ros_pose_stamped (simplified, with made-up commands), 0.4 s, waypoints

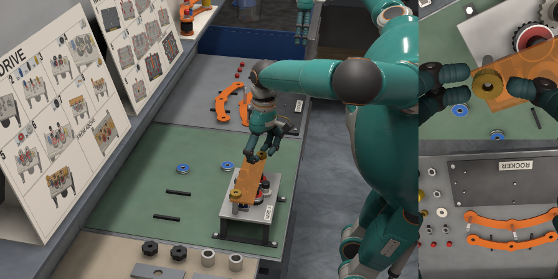R 321 -296 253, 0 0 -100, -1 100 0, 126, tips 0 -75 146, 12 74 147, -12 74 147. L 363 302 129, -1 0 -100, 45 89 0, 31, tips 0 25 129, 12 -23 131, -12 -23 131. Base. Camera 216 1522 919, 20 -83 -52, -97 -23 0
right_pose: {position: {x: 0.3209, y: -0.2955, z: 0.2531}, orientation: {x: -0.004, y: 1.000, z: -0.001, w: 0.002}}
right_gripper: {position: 0.1261}
right_thumb: {thumb_x: 0.0000, thumb_y: -0.0749, thumb_z: 0.1456}
right_index: {index_x: 0.0115, index_y: 0.0736, index_z: 0.1467}
right_middle: {middle_x: -0.0115, middle_y: 0.0736, middle_z: 0.1467}
left_pose: {position: {x: 0.3628, y: 0.3021, z: 0.1293}, orientation: {x: -0.233, y: -0.973, z: 0.000, w: 0.003}}
left_gripper: {position: 0.0310}
left_thumb: {thumb_x: 0.0000, thumb_y: 0.0249, thumb_z: 0.1293}
left_index: {index_x: 0.0115, index_y: -0.0234, index_z: 0.1306}
left_middle: {middle_x: -0.0115, middle_y: -0.0230, middle_z: 0.1306}
base: {forward: 0.0000, left: 0.0000, turn_left: 0.000}

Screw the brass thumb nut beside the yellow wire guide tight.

right_pose: {position: {x: 0.3209, y: -0.2956, z: 0.2533}, orientation: {x: -0.004, y: 1.000, z: 0.001, w: 0.009}}
left_pose: {position: {x: 0.3633, y: 0.3019, z: 0.1287}, orientation: {x: 0.203, y: -0.979, z: -0.003, w: 0.005}}
left_gripper: {position: 0.0312}
left_thumb: {thumb_x: 0.0000, thumb_y: 0.0255, thumb_z: 0.1291}
left_index: {index_x: 0.0115, index_y: -0.0238, index_z: 0.1304}
left_middle: {middle_x: -0.0115, middle_y: -0.0231, middle_z: 0.1305}
base: {forward: 0.0001, left: -0.0007, turn_left: 0.000}
